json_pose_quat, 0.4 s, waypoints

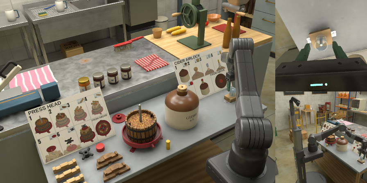R 614 -433 848, -1 0 -100, 11 99 0, 64. Base. Camera -474 692 1828, 77 -32 -55, -42 -90 -7
{"arm": {"position": [0.614, -0.433, 0.848], "rotation": [0.004, -0.053, -0.999, -0.002], "gripper": 0.064}, "base": [0.000, 0.000, 0.000]}

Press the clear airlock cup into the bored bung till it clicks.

{"arm": {"position": [0.614, -0.433, 0.822], "rotation": [0.002, -0.046, -0.999, 0.001]}, "base": [-0.001, 0.001, -0.001]}
